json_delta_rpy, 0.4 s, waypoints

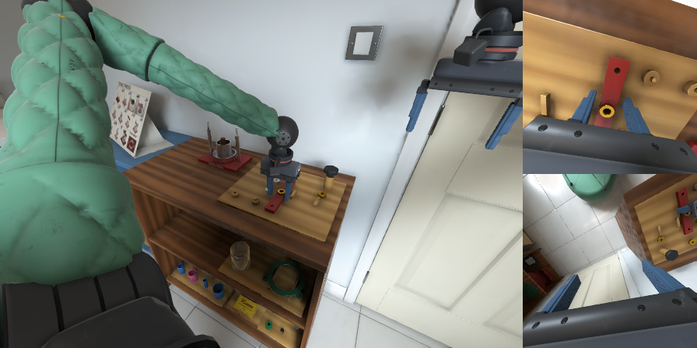R 639 62 1110, 0 0 -100, 0 100 0, 110. L 564 391 835, 0 0 -100, -25 97 0, 48. Camera 126 64 1260, 62 57 -54, 68 -74 0

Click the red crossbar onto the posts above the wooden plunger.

{"right": {"position": {"x": 0.1, "y": 0.0, "z": 0.0}}, "left": {"position": {"x": 0.6, "y": -0.2, "z": -10.3}, "rotation": {"roll": 0.0, "pitch": 0.0, "yaw": 0.1}}}
